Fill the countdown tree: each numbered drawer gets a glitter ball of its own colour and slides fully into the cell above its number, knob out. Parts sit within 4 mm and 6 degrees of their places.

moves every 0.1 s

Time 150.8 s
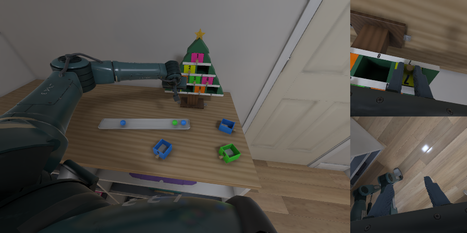C543 R618599234500600500576500435060e607503172 L500599403508577563401500512020e430544334 E526543

L497501484499501500500
L498504470492507502500
L500507459484515504515
L500512451473525509500
L500516446466532514500
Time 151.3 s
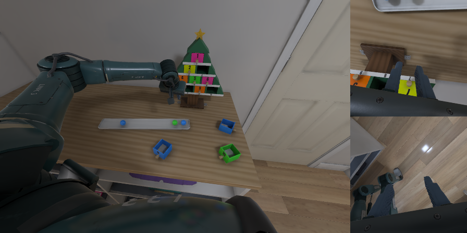C543 R618599234500600500576500435060e607503172 L499602387513589543405498532030e424543332 E526543

L500521446466533517500e518497505
L498525452471529518500
L497522466480521515500
L498516481489512509500
L499508493495505504500
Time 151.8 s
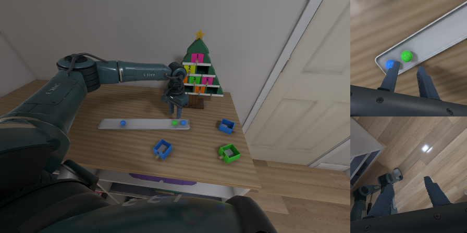C543 R618600234500600500576500435060e608503172 L498613366496600497429499570035e434544334 E526543

hold
L499501500
hold
L499501500500499500503
L499507498
